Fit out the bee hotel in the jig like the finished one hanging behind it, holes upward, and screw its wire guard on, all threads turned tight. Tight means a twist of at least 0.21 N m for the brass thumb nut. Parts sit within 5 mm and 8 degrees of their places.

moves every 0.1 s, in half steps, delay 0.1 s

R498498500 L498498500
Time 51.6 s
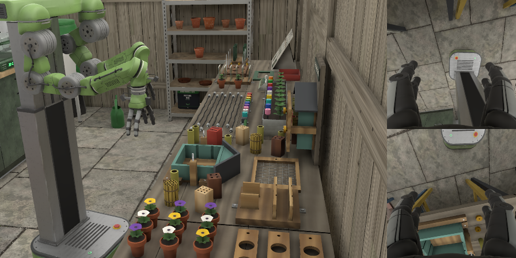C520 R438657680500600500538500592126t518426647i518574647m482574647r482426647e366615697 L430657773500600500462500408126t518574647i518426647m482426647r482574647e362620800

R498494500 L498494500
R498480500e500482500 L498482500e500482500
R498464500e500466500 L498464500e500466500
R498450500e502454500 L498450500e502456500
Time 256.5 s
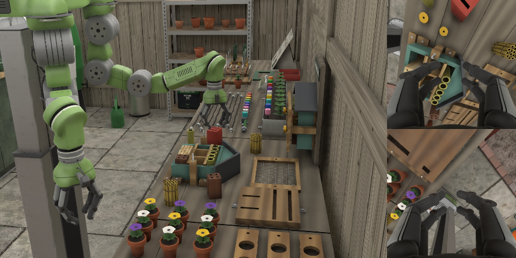C520 R427640480501600501418501443020t519482647i518518647m482518646r482482647e402597550 L516650676501600498593500536042t518529647i518471647m482471646r482529646e442609679

L500500604502442502500
L500510602502442500500
L499522598500444500500
L498538582500448502500
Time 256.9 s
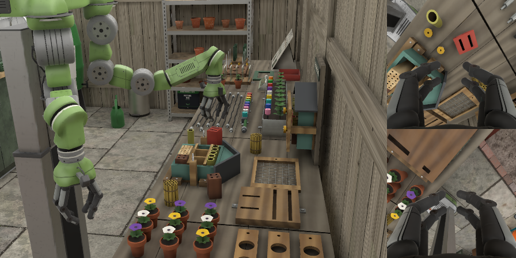C520 R427640480501600501418501443020t519482647i518518647m482518646r482482647e402597550 L517652696501600499573500568042t518529647i518471647m482471646r482529646e443611686

L499548566502452502500
L497546537502464500500
L497534515502478500500
L498516502502490500500
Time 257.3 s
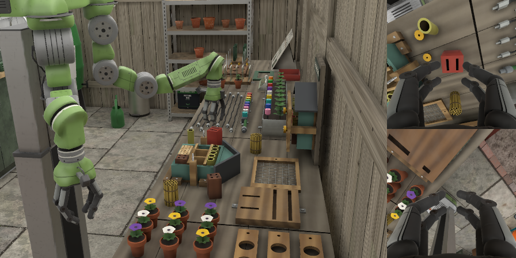C520 R427640481501600500418501443020t519482647i518518647m482518646r482482647e402597550 L517662707500600500548501588042t518529647i518471647m482471646r482529646e444615689

hold
L498498500
hold
Lt500503500i500497500m500497500r500502500
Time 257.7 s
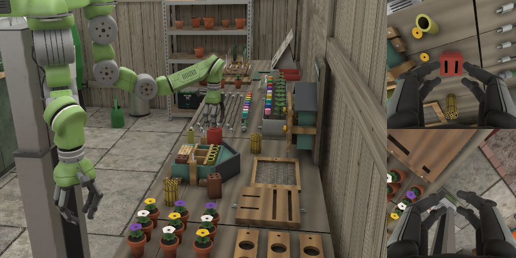C520 R427640480501600500418501443020t519482647i518518647m482518646r482482647e402597550 L517663707500600500546500589042t518529647i518471647m482471646r482529646e444616689

L498504500t500508500i500492500m500492500r500508500
L498508500t500513500i500487500m500487500r500513500
L498510500t500512500i500488500m500487500r500513500
L498510500i500492500
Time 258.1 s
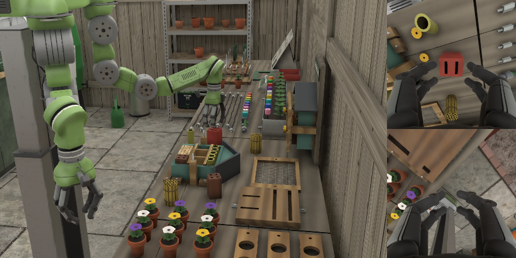C520 R427640480501600500418501443020t519482647i518518647m482518646r482482647e402597550 L517664707500600500547500589066t518541647i518460647m482460647r482540647e443617688

L498510500i500496500m500496500
L498510500
L498512502498500498500
L498512502
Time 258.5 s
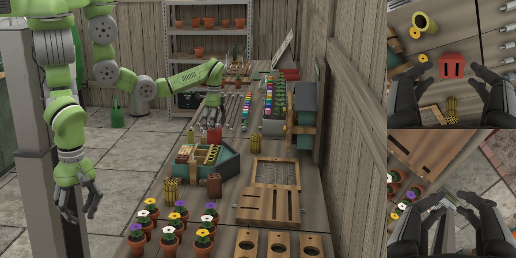C520 R427640480501600500418501443020t519482647i518518647m482518646r482482647e402597550 L517667707500600500547500588072t518544647i518456647m482456647r482544646e443618688

L498510502
L498510500
L498510500
L498512500
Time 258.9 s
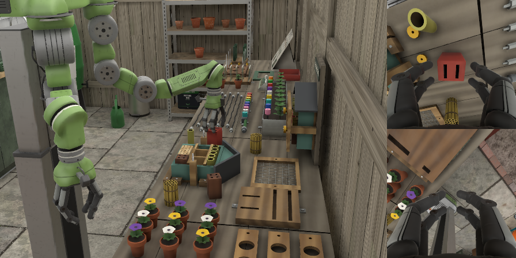C520 R427640480501600500418501443020t519482647i518518647m482518646r482482647e402597550 L517669707500600499547501588072t518544647i518456647m482456647r482544646e443619688

L498510502
L498508500
L498504500
hold
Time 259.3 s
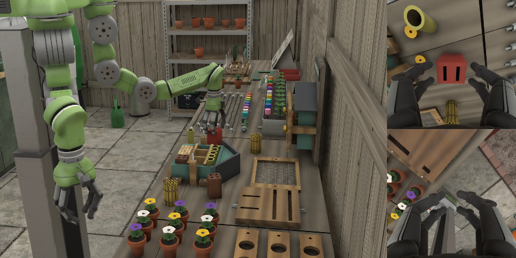C520 R427640480501600500418501443020t519482647i518518647m482518646r482482647e402597550 L517671707500600499547500589072t518544647i518456647m482456647r482544646e443619688

hold
Lt500497500i500503500m500503500r500497500
Lt500492500i500508500m500509500r500491500
Lt500488500i500512500m500512500r500488500
Lt500499500i500502500m500502500r500498500
Lt500496499i500507499m500507499r500493499
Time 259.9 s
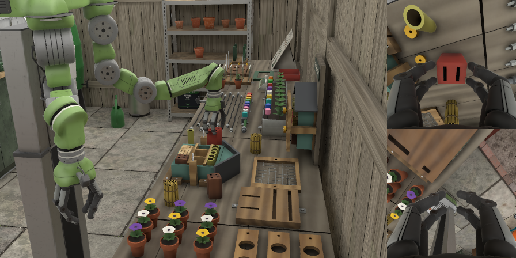C520 R427640480501600500418501443020t519482647i518518647m482518646r482482647e402597550 L517671707500600499547500589058t518537647i518463647m482463647r482537647e443619688

Lt500491498i500513498m500513498r500487498
L498496502t500487498i500518497m500518497r500482497
L498484502
L498466500t500489498
L498436500500496500500
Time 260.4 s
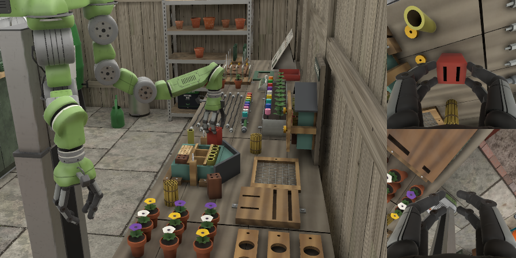C520 R427640480501600500418501443020t519482647i518518647m482518646r482482647e402597550 L517668707501600499547500589054t518535647i518465647m482465646r482535646e443618688

L498410498500494500500
L496396491500492500500
L492394479500492502500
L487402458500490502500
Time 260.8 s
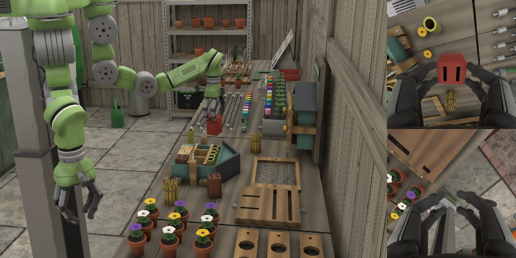C520 R427640480501600500418501443020t519482647i518518647m482518646r482482647e402597550 L516650706501600500542500591054t518535647i518465647m482465646r482535646e444609688

L483416434500488500500
L477440415498488500500
L474462401498488502500
Re500502500 L473482393498488502500e471470465
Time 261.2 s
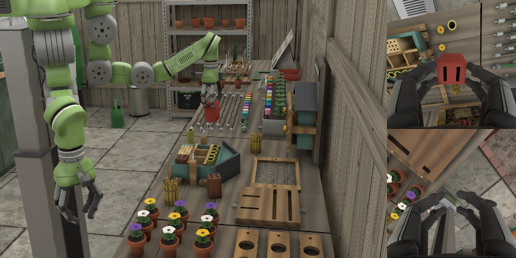C520 R427640480501600500418501443020t519482647i518518647m482518646r482482647e402597550 L513635691501600499534500594054t518535647i518465647m482465646r482535646e440600682

L473492393498488500500
L471498394498488500500
L471502394498488500500
L473508393498490500500
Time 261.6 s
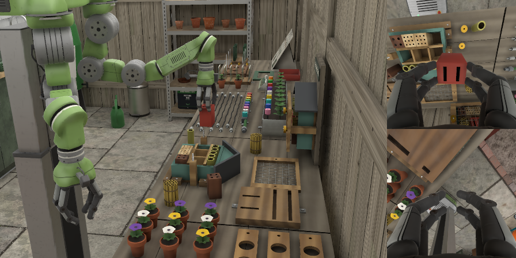C520 R427640480501600500418501443020t519482647i518518647m482518646r482482647e402597550 L506633664501600500525500597054t518535647i518465647m482465646r482535646e435599675

L473518397498490500500
L476536411498492500500e495524475
L480550429498494500500e492524481
L487548458498496500500e490518492
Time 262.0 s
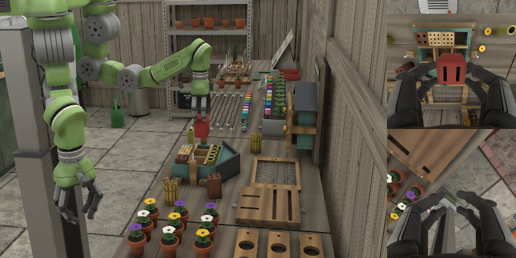C520 R427640480501600501418501443020t519482647i518518647m482518646r482482647e402598550 L501641645501600500519500598054t518535647i518465647m482465646r482535646e433604670

L495536485
L498518498498498500500
hold
hold
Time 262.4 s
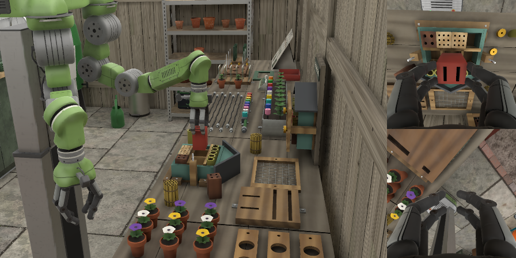C520 R427640480501600500418501443020t519482647i518518647m482518646r482482647e402598550 L501646642500600499517501599054t518535647i518465647m482465646r482535646e432606670

hold
L498504502500502498500
L498508502
L497512505
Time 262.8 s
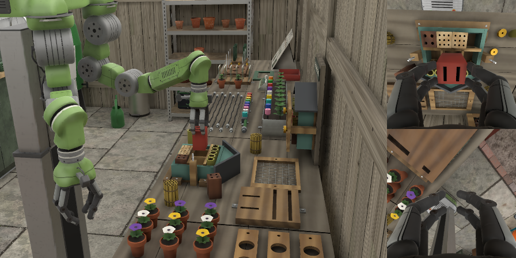C520 R427640480501600501418501443020t519482647i518518647m482518646r482482647e402598550 L501647642501600499518501598054t518535647i518465647m482465646r482535646e432607670

L499514504
L498520502
L498520502
L498524502
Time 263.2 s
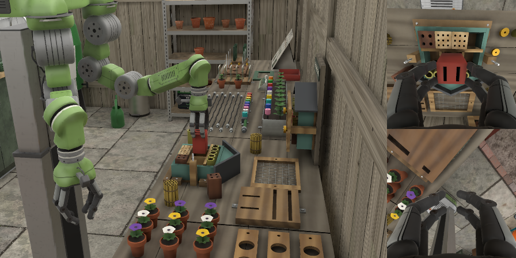C520 R427640480501600500418501443020t519482647i518518647m482518646r482482647e402598550 L501651642501600499518501598054t518535647i518465647m482465646r482535646e431610670

L498530502
L498538502
L498542502
L498542502
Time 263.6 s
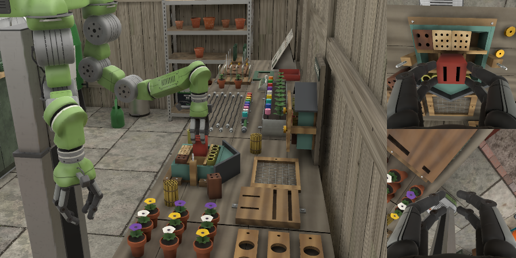C520 R427640480501600500418501443020t519482647i518518647m482518646r482482647e402598550 L501659642501600499518501598054t518535647i518465647m482465646r482535646e431614670

L498542502
L496536503
L498526502
L498518502
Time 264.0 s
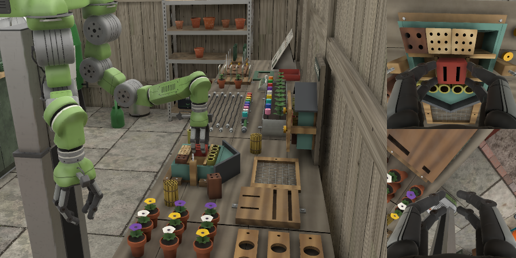C520 R427640480501600500418501443020t519482647i518518647m482518646r482482647e402598550 L501667642501600499518501598054t518535647i518465647m482465646r482535646e430618671

L498510502
hold
L498500502
hold
hold
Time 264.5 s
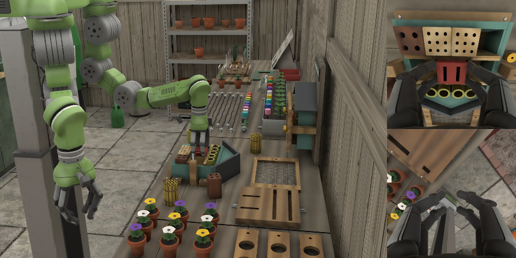C520 R427640480501600501418501443020t519482647i518518647m482518646r482482647e402598550 L501669642501600499518501598055t518535647i518465647m482465647r482535646e430619671

Lt500495499i500508499m500508499r500492499
Lt500499500i500501500m500501500r500499500
Lt500501500i500499500m500499500r500501500
Lt500501500i500498500m500499500r500501500
Lt500502500i500498500m500498500r500502500
Lt500503500i500497500m500497500r500503500
Lt500506500i500493500m500494500r500507500
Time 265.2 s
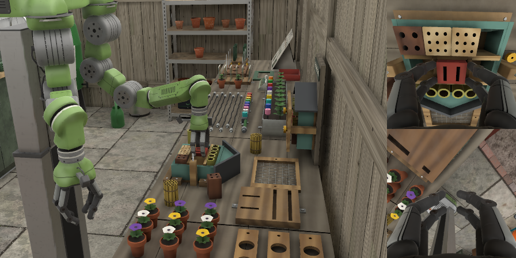C520 R427640480501600501418501443020t519482647i518518647m482518646r482482647e402598550 L501669642501600499518501598061t518539647i518461647m482461647r482538646e430619671

Li500494500r500508500
Li500497500r500506500
Lr500501500
hold
hold
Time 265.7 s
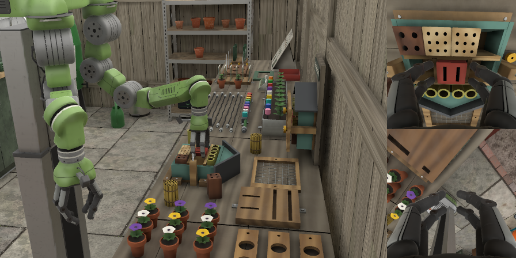C520 R427640480501600501418501443020t519482647i518518647m482518646r482482647e402598550 L501669642501600499518501598070t518543647i518457647m482457647r482544646e429619671

Lr500499500
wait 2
L498484502
L498466500500502500500
L492442489500512500500
L487428474500522500500
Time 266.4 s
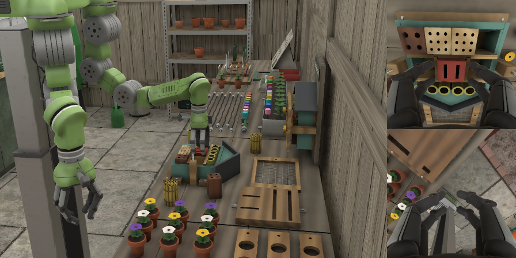C520 R427640480501600500418501443020t519482647i518518647m482518646r482482647e402598550 L501664642501600499520501598070t518543647i518457647m482457647r482543646e430616670

L475434448500534502500
Re500502500 L466450423500544502500e503460475
L462470410500550500500
L458484404500556500500
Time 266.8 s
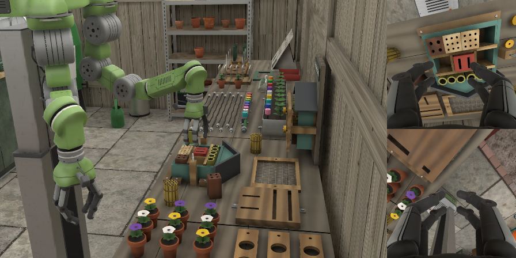C520 R427640480501600500418501443020t519482647i518518647m482518646r482482647e402598550 L495651629501600500546500589070t518543647i518457647m482457647r482543646e430608665

L458494402500560500500
L458498402500560500500
L458500404498560500500
L458500404498560500500
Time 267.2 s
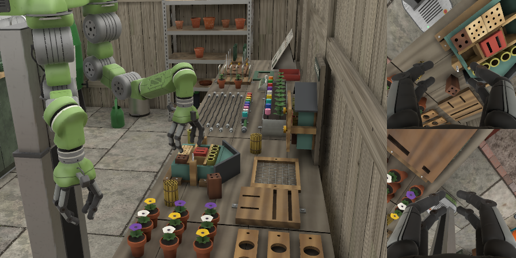C520 R427640480501600500418501443020t519482647i518518647m482518646r482482647e402598550 L485650604501600500583499556070t518543647i518457647m482457647r482543646e431606656

L458508404498556500500
L459518406498552500500
L464536420498544500500
L471550436498536500500
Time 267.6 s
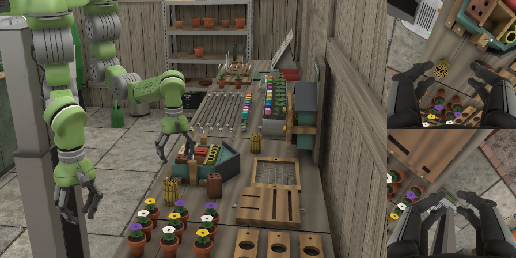C520 R427640480501600500418501443020t519482647i518518647m482518646r482482647e402598550 L477655584500600501598500520070t518543647i518457647m482457647r482543646e432605646

L485546464498524500500
L493534487498512498500
L498520500
hold
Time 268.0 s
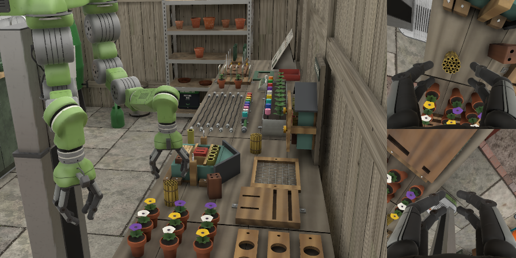C520 R427640480501600500418501443020t519482647i518518647m482518646r482482647e402598550 L475663579501600501600499509070t518543647i518457647m482457647r482543646e432608643

L499498504498500500500
L498498502
Lt500497500i500503500m500503500r500497500
L498504502t500495500i500505500m500505500r500495500
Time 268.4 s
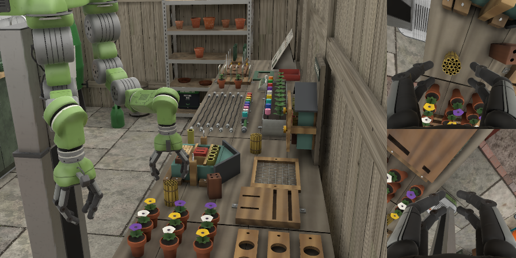C520 R427640480501600501418501443020t519482647i518518647m482518646r482482647e402598550 L475663579500600500600500509069t518543647i518458647m482458647r482543646e432608643

L498510502t500495500i500505500m500505500r500495500
L498514502t500495500i500505500m500505500r500495500
L498516502t500498500i500502500m500502500r500498500
L499516504t500494499i500508499m500508499r500492499
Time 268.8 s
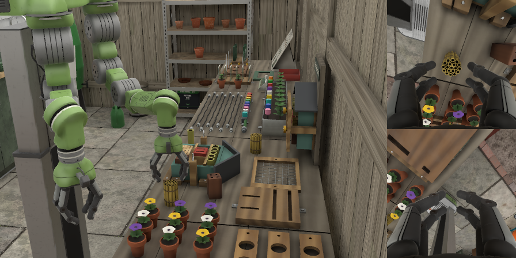C520 R427640480501600501418501443020t519482647i518518647m482518646r482482647e402598550 L475665579500600500600500509058t518537647i518463647m482463647r482538646e432609643

L498514502t500499500i500501500m500501500r500499500
L498516502t500494499i500508499m500508499r500492499
L498516502t500501500i500498500m500499500r500501500
L498514502
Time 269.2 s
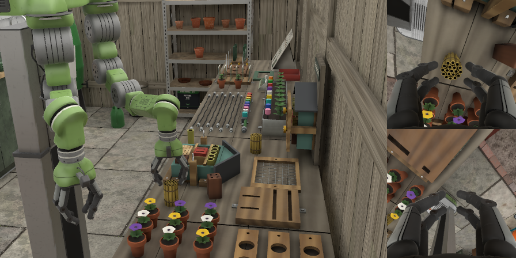C520 R427640480501600501418501443020t519482647i518518647m482518646r482482647e402598550 L475669579500600500600500509048t518532646i518469646m482469646r482532646e432610643

L498512502r500503501
hold
hold
hold
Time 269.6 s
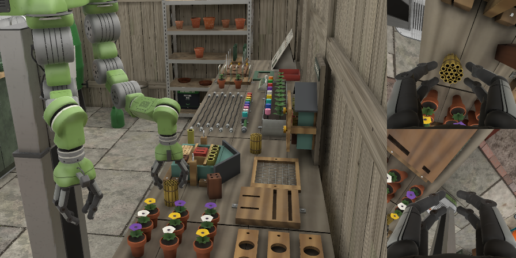C520 R427640480501600500418501443020t519482647i518518647m482518646r482482647e402598550 L475671579500600500600500509054t518535646i518465646m482466646r482535647e432611643

Lt500495501i500505501m500505501r500494500
Lt500489501i500511501m500511501r500489500
Lt500488500i500512500m500512500r500488500
Lt500498499i500502499m500502499r500498499
Lt500495498i500507498m500507498r500493498
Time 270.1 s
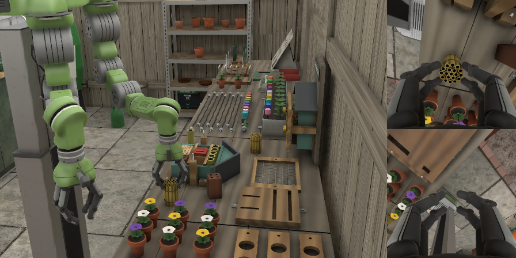C520 R427640480501600501418501443020t519482647i518518647m482518646r482482647e402598550 L475671579500600500600500509036t518525647i518473647m482474647r482526647e432611643

Lt500491497i500513496m500514496r500487496
Lt500488497i500517495m500517495r500483495
hold
L498492502
